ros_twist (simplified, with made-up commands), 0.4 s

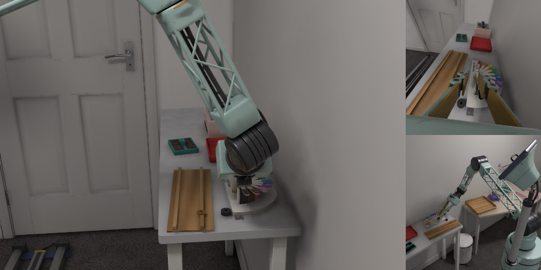R 884 162 97, 0 81 -58, 100 0 1, 30. Base. Camera 723 -995 649, 6 93 -35, 100 -8 -2

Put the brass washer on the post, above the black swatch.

twist: {linear: {x: -0.160, y: -0.114, z: -0.035}, angular: {x: 0.00, y: 0.01, z: -0.72}}
gripper: {position: 0.030}
cmd_vel: {linear: {x: 0.000, y: 0.000}, angular: {z: 0.000}}
